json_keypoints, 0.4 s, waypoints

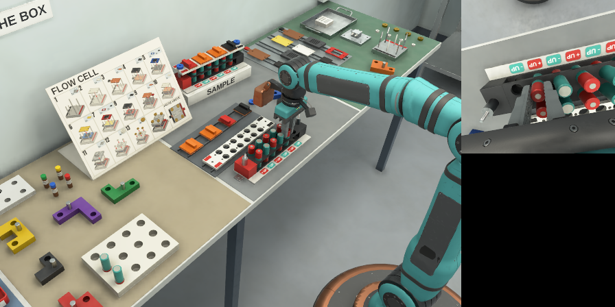R 607 84 67, 0 0 -100, -30 95 0, 20. Camera -273 859 1030, 62 -39 -68, -51 -86 3
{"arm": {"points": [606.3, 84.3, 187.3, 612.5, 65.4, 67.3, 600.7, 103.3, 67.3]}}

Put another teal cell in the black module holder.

{"arm": {"points": [606.8, 84.6, 187.0, 614.9, 58.3, 67.1, 598.6, 110.6, 67.0]}}
